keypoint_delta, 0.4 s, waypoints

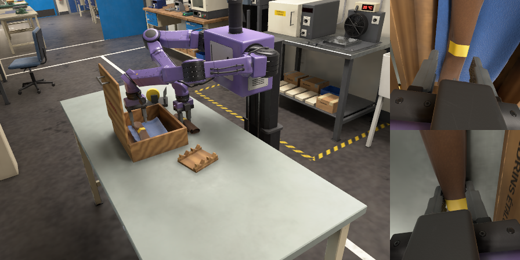R -108 742 1437, 0 100 0, -87 0 -50, 34. L -318 660 1314, 0 100 0, 91 0 42, 52. Base. Camera 1644, -4 48 87, 100 8 0

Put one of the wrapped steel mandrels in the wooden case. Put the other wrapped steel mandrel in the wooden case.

R500500500472500483529500516 L537446466499500505502500498 B500500500
